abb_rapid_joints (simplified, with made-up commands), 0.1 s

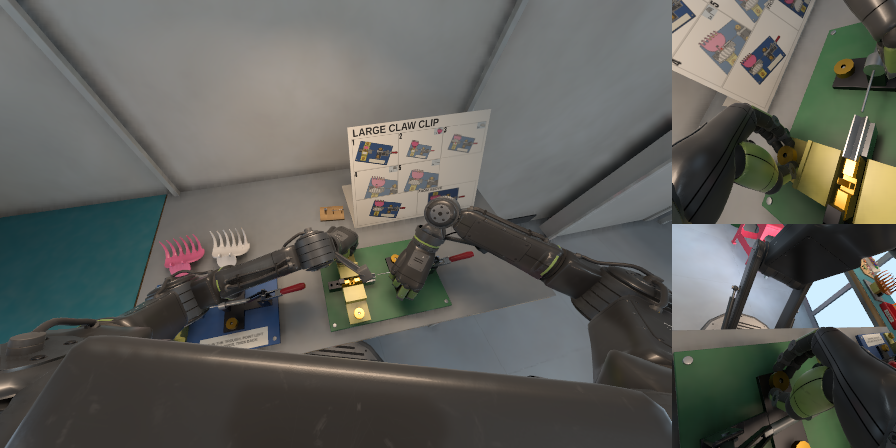R joints 47 45 -70 105 96 -92 -98, 298 -164 34, -1 1 -100, -90 44 1, 18, tips 15 30 124, 24 63 125, 6 64 125, -10 40 64, -21 39 58. L joints 27 23 -62 120 10 -82 44, 372 4 33, 0 1 -100, -90 44 0, 16, tips 17 -33 124, 24 -64 125, 6 -65 125, -10 -40 61, -21 -39 56. Torso joints 455. Base. Head 5 56. Camera 93 5 611, 55 5 -83, 9 -100 0
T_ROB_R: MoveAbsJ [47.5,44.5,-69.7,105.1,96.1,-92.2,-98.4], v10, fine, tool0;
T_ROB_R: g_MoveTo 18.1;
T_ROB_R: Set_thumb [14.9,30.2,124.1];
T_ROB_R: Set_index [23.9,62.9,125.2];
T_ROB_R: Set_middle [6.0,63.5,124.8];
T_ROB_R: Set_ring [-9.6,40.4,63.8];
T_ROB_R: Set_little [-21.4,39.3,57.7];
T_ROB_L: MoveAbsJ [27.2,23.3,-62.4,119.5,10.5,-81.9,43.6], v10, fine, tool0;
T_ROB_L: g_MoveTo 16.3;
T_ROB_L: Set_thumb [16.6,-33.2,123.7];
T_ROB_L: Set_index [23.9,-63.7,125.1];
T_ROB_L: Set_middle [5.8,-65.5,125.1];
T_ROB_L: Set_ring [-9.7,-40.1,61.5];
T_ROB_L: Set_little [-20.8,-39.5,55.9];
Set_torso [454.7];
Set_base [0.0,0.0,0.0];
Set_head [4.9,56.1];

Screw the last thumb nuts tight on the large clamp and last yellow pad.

T_ROB_R: MoveAbsJ [46.5,45.7,-68.7,105.7,96.3,-90.2,-95.9], v50, fine, tool0;
T_ROB_R: g_MoveTo 3.1;
T_ROB_R: Set_thumb [16.9,52.2,116.1];
T_ROB_R: Set_index [21.9,51.9,121.2];
T_ROB_R: Set_middle [6.0,53.5,120.8];
T_ROB_R: Set_ring [-9.6,40.4,60.8];
T_ROB_R: Set_little [-20.4,40.3,54.7];
T_ROB_L: MoveAbsJ [28.3,24.7,-62.5,119.3,14.1,-79.1,39.8], v60, fine, tool0;
T_ROB_L: g_MoveTo 1.3;
T_ROB_L: Set_thumb [17.6,-59.2,112.8];
T_ROB_L: Set_index [21.9,-49.7,120.1];
T_ROB_L: Set_middle [5.8,-49.5,119.1];
T_ROB_L: Set_ring [-9.7,-40.1,58.5];
T_ROB_L: Set_little [-20.3,-40.2,54.4];
Set_base [0.1,0.1,0.0];
